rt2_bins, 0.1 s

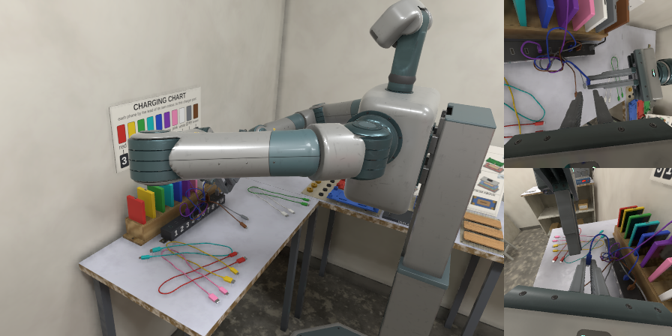R 554 34 151, 0 83 -56, 96 -17 -24, 11. L 531 68 179, 1 -57 -82, 0 -82 57, 26. Base. Camera -51 961 733, 44 -80 -41, -86 -50 6

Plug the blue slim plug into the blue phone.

0 128 128 128 128 128 128 254 129 128 128 128 128 128 204 128 128 128
